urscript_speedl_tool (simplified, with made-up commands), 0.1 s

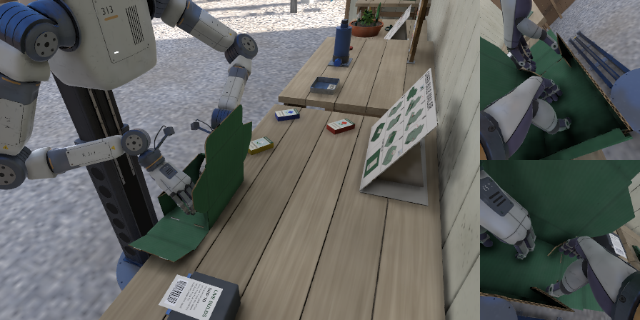R -207 626 697, 6 100 8, 83 0 -56, 83, tips 14 -2 125, 21 96 126, 4 96 125, -13 97 122, -28 95 107. L -140 671 807, 1 100 0, 39 0 92, 51, tips 15 -15 124, 21 -83 125, 4 -78 124, -13 -80 121, -27 -82 109. Base. Camera 688, -4 58 82, 100 7 0

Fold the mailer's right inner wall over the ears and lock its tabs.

right: speedl(in_tool([-0.004, -0.018, 0.002, 0.00, 0.00, 0.00]), a=5)
right: rq_move(25)
right: set_thumb([0.000, 0.000, 0.000])
right: set_index([0.000, 0.000, 0.000])
right: set_middle([0.000, 0.000, 0.000])
right: set_ring([0.000, 0.000, 0.000])
right: set_little([0.000, 0.000, 0.000])
left: speedl(in_tool([0.000, 0.000, 0.000, 0.00, 0.00, 0.00]), a=5)
left: rq_move(160)
left: set_thumb([0.000, 0.000, 0.000])
left: set_index([0.000, 0.000, 0.000])
left: set_middle([0.000, 0.000, 0.000])
left: set_ring([0.000, 0.000, 0.000])
left: set_little([0.000, 0.000, 0.000])
set_base([0.000, 0.000, 0.00])
